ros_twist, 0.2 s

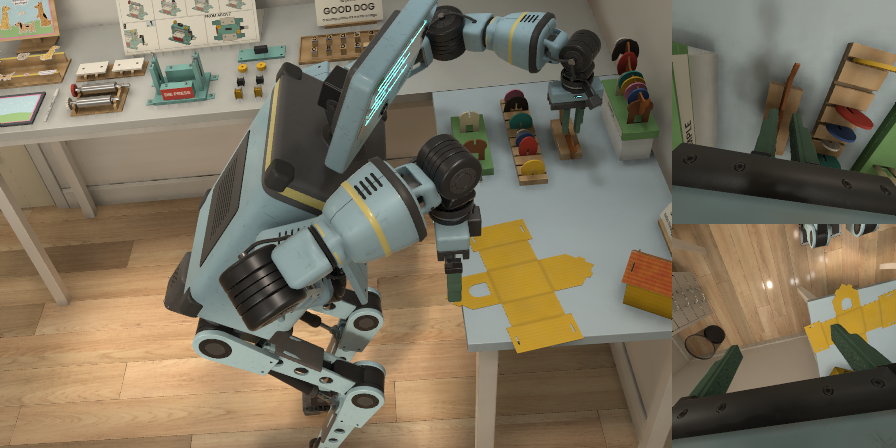R 328 -354 327, 0 0 -100, 0 100 0, 110. L 654 258 77, 0 0 -100, -100 -2 0, 16. Base. Camera 271 -1170 1268, -10 70 -71, 99 2 -12

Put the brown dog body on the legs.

right_twist: {linear: {x: 0.000, y: 0.000, z: 0.000}, angular: {x: 0.00, y: 0.00, z: 0.00}}
right_gripper: {position: 0.110}
left_twist: {linear: {x: 0.006, y: -0.009, z: -0.052}, angular: {x: 0.00, y: 0.00, z: 0.00}}
left_gripper: {position: 0.016}
cmd_vel: {linear: {x: 0.000, y: 0.000}, angular: {z: 0.00}}
